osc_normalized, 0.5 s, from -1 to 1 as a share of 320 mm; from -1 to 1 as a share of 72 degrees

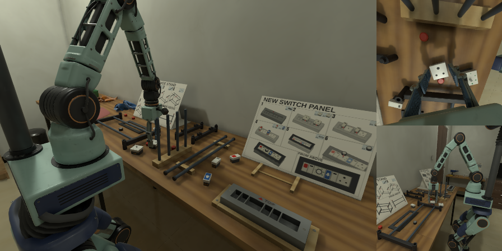R 395 127 39, 0 0 -100, -93 -36 0, 57. Base. Camera -124 -544 445, 71 61 -36, 65 -76 1

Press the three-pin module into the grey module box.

[-0.001, 0.000, 0.004, 0.000, 0.000, 0.000, 0.50, 0.000, 0.000, 0.000]
